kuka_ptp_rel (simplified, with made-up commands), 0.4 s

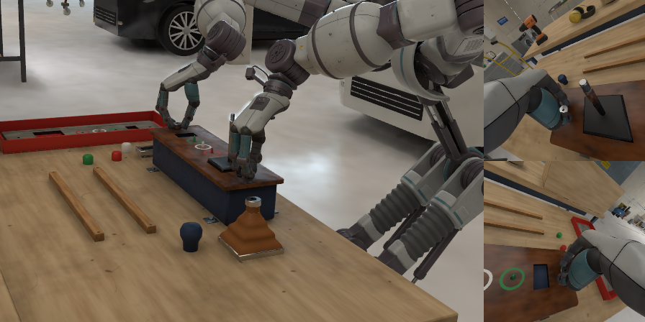R joints 142 31 -113 117 -117 82 -69, 713 -37 122, 0 2 -100, 93 -36 0, 15, tips 22 40 153, 30 75 154, 5 75 154. L joints -10 121 33 129 61 -75 110, 640 356 122, -1 1 -100, -76 -65 0, 15, tips 22 -39 153, 30 -75 154, 5 -74 154. Torso joints 348. Base. Camera 1107 1713 606, -30 -90 -31, -95 30 6

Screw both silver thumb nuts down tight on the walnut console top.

R: PTP_REL {A1 -1.09, A2 -8.34, A3 0.71, A4 -10.06, A5 15.75, A6 16.19, A7 28.59}
R: GRIP(0.1)
L: PTP_REL {A1 6.63, A2 -11.45, A3 -4.86, A4 -1.07, A5 1.44, A6 20.68, A7 -43.26}
L: GRIP(0.0)
